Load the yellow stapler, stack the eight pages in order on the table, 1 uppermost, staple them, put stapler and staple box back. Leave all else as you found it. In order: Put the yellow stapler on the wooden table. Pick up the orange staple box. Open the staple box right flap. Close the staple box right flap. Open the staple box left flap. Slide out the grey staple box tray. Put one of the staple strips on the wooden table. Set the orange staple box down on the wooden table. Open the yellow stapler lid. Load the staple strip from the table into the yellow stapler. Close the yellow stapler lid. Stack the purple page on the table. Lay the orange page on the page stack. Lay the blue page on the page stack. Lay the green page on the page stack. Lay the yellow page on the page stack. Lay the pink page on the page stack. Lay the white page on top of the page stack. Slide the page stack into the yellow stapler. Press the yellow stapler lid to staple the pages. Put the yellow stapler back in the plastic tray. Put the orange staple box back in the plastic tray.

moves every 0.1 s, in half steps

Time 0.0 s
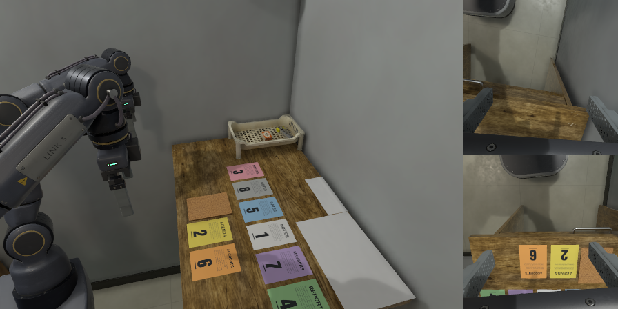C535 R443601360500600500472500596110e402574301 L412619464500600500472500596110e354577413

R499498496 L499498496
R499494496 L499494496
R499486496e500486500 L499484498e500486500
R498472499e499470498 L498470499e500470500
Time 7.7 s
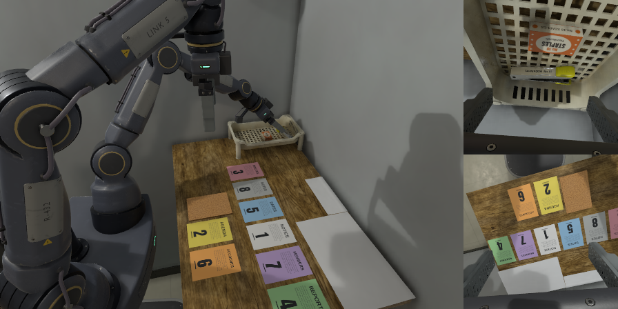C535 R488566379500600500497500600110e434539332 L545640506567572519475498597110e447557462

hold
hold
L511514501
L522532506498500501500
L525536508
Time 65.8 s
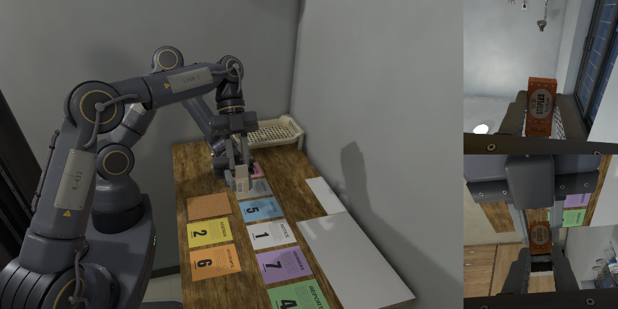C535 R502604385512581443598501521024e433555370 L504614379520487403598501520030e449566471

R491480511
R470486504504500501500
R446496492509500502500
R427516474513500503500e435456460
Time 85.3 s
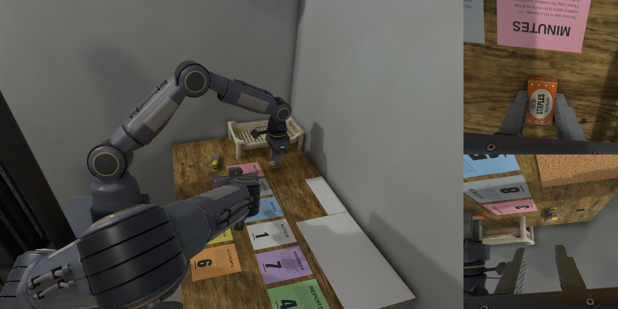C535 R497631408488548587401500487033e471565297 L538663466500600500479500598030e469570448

hold
hold
hold
R498498499 L498498499
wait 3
L498498499500500500512
hold
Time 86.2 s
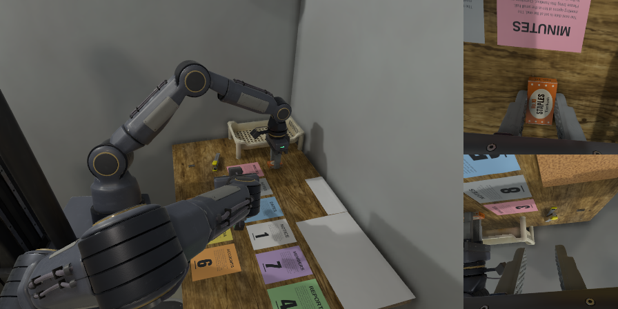C535 R497631409488548587401500487033e471565297 L538663466500600500479500598030e469569448

hold
hold
hold
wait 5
L499490498
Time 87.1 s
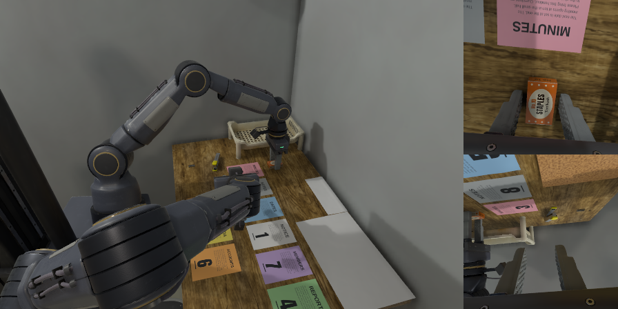C535 R497631409488548587401500487033e471565297 L538663466500600500479500598042e469569448

L499468498
L496444499
L487430499
L469436500
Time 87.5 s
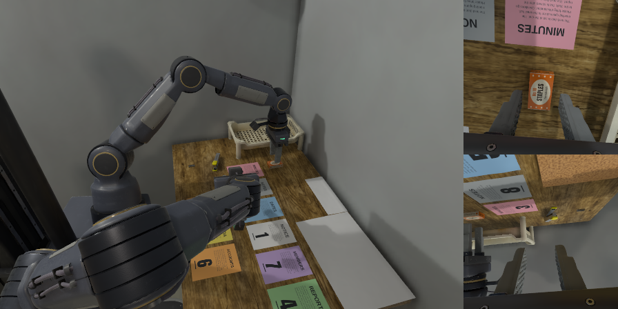C535 R497631409488548587401500487033e471565297 L537653466500600500479500598042e466565448

L438456500
L411474501
L395486502
L390494501
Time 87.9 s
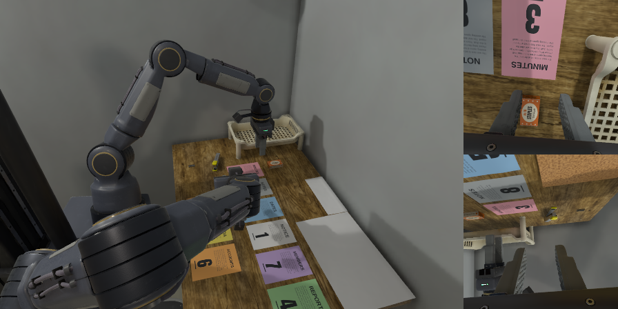C535 R497631409488548587401500487033e471565297 L520646466501600500479500598042e451553449

L388498501
L388498501
L393498502
L392498500
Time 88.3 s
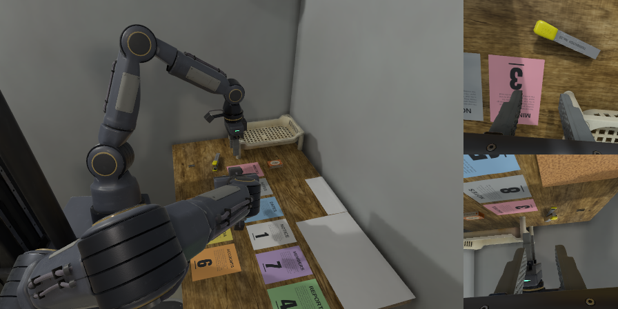C535 R497631409488548587401500487033e471565297 L499646467501600500479500598042e432544450

L392498500
L393496502
L389496503
L395504502
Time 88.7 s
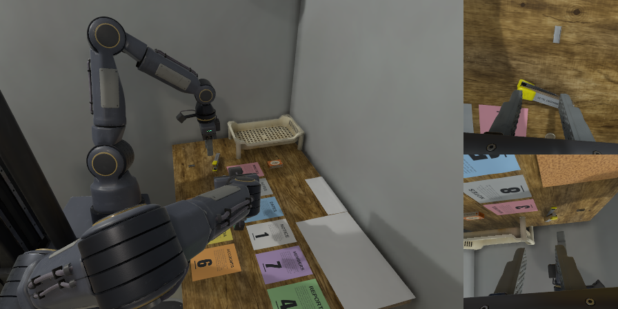C535 R497631409488548587401500487033e471565297 L473646467501600500479500598042e412540450

L403524501
L423540500
L458552499501502502500
L489544499
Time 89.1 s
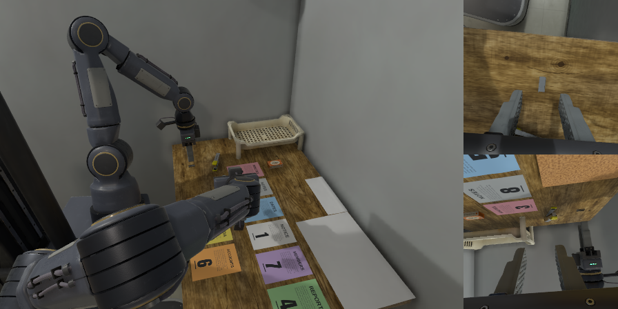C535 R497631409488548587401500487033e471565297 L458652467501600500479500598042e404540449

L498526501
hold
hold
hold
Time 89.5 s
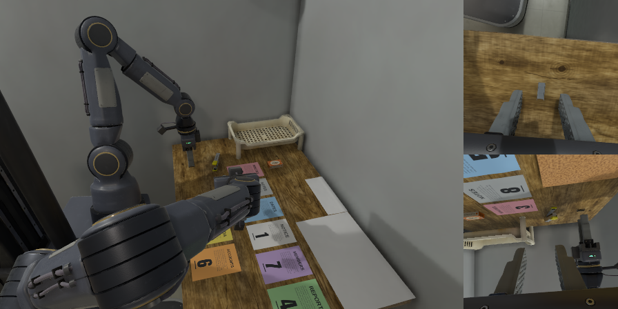C535 R497631409488548587401500487033e471565297 L457657468500600500480500598042e408540450

hold
hold
L500498500
hold
hold
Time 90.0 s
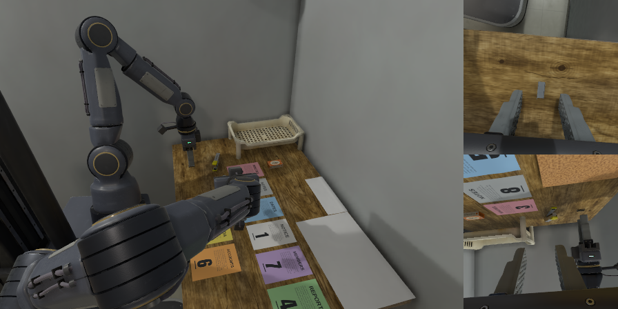C535 R497631409488548587401500487033e471565297 L458657468500600500480500598042e408540450

L498520501500500500477
L498538501
L498534499
L498516499
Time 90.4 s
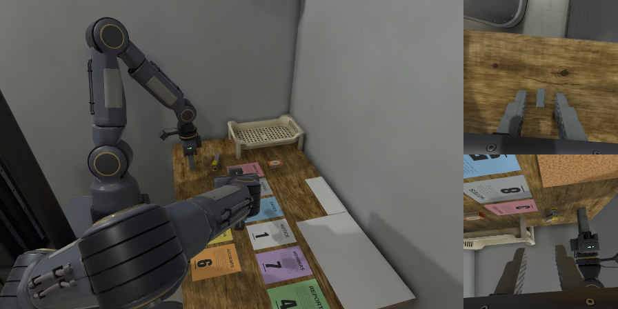C535 R497631409488548587401500487033e471565297 L458663468500600500480500598025e414541451

L498504499
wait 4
L498498499
L498496499
hold
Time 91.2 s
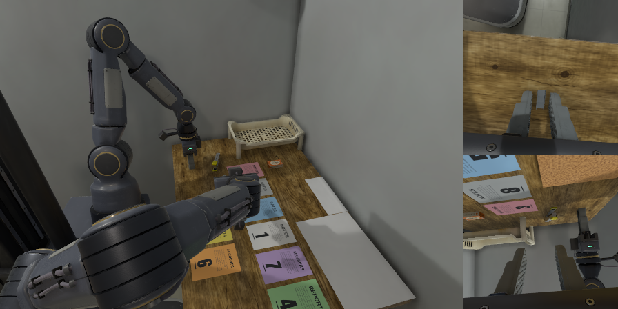C535 R497631409488548587401500487033e471565297 L457663468500600500480500598019e415541451

hold
hold
L498498499500500500489
hold
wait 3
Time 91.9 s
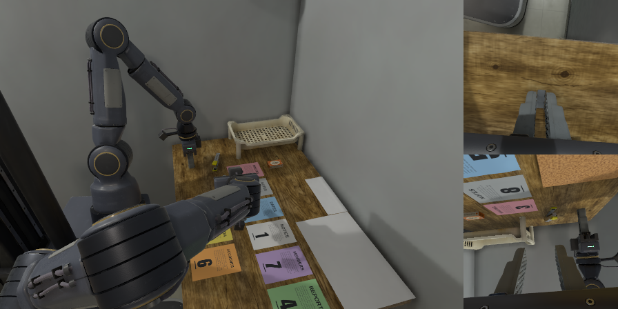C535 R497631409488548587401500487033e471565297 L457663468500600500480500598009e414541451

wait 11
L498498499
hold
hold
R498500501 L498474499493500498500
R497500503 L500448494487500497500
R495500504 L508438483481502497500
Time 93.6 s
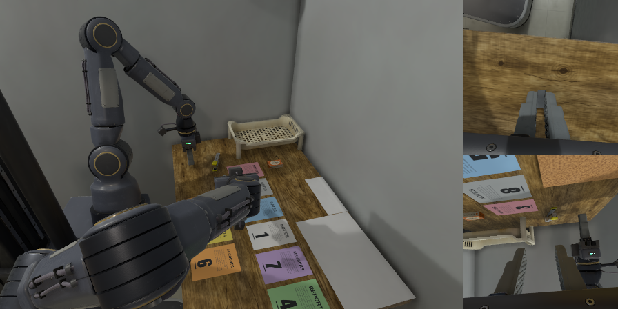C535 R497631409488548587401500487033e471565297 L457659468501600497480503598009e409540450

R497502503 L523440469472502495500
R499504504 L544448447461502494500
R498504507 L561454427450502491500
R498502507 L571458417444504490500
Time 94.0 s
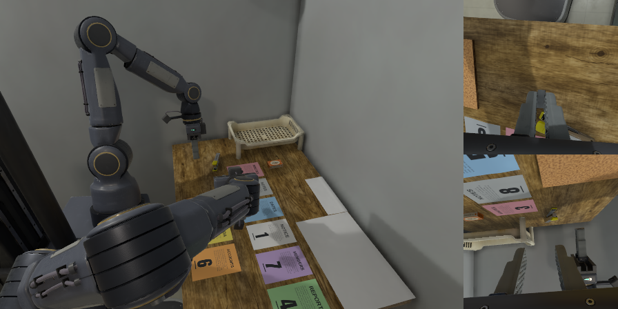C535 R497632410488548587401500487033e472566298 L466646457505595468482532593009e409540450

R498502507 L571460417445504490500
R498502507 L569460417448502491500
R495502505 L569458417446502492500
R497502505 L569458419446502492500
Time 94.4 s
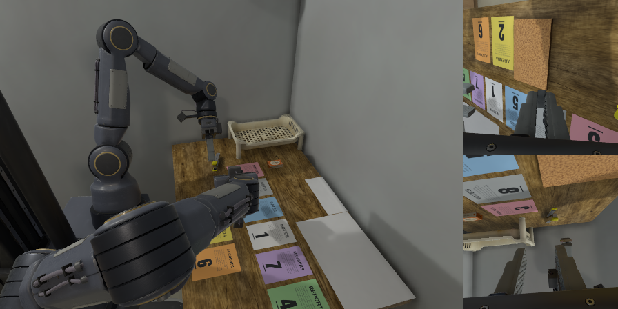C535 R497633412488548587401500487033e473567299 L480638441509577437487563576009e422543453

R497502505 L567460420448502491500
R497502503 L551474430459502493500
R497502503 L534490443474500495500
R497500503 L518504452487500497500
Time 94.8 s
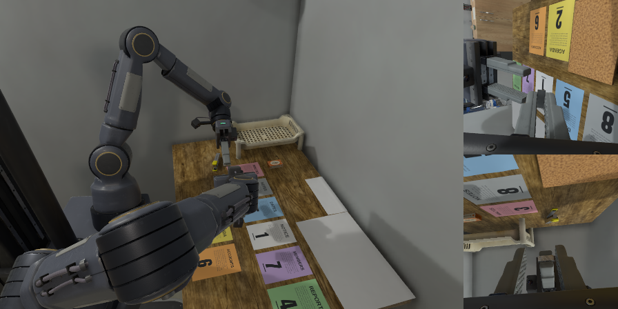C535 R496634413488548587401500487033e474567300 L494632424512550414493586550009e434547455

L506514461496500499500
L500512477
R498500499
L498498499
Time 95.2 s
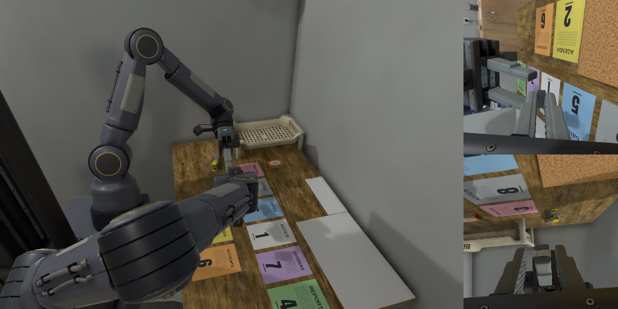C535 R496634414488548587401500487033e474567300 L495634419512548413493588548009e437548455

hold
R498498501
R495502512
R494508522502500499500
R495508520
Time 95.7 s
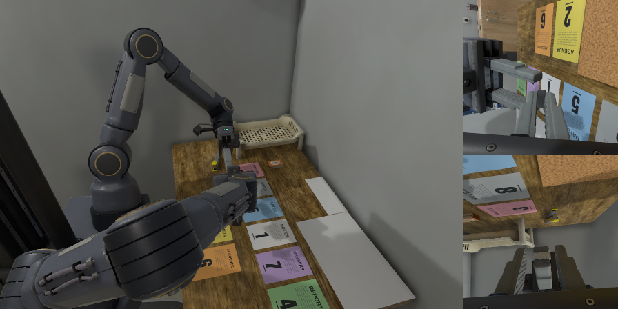C535 R496635416489548587401500487033e476569302 L495634419512549413493587548009e437548455

R497504511
R498504507
R497504505
R497502503
